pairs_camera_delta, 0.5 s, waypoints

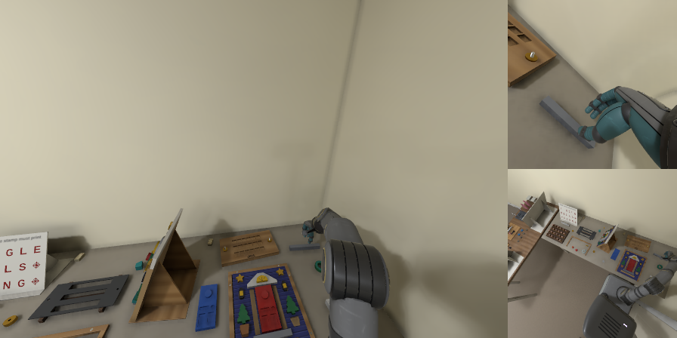R 240 306 751, 1 92 39, -7 -39 92, 24, tips 13 21 105, 20 58 106, 5 57 105. Base. Camera 643, 0 -92 -39

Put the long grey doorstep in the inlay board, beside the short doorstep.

position x=-8 y=+24 z=+12 rotation rx=+0.5 ry=-1.1 rz=+0.1 grip=-1 thumb thumb_x=+0 thumb_y=+0 thumb_z=-1 index index_x=+0 index_y=+0 index_z=+0 middle middle_x=+1 middle_y=+0 middle_z=+0 | base forward=+0 left=+0 turn_left=+0.0
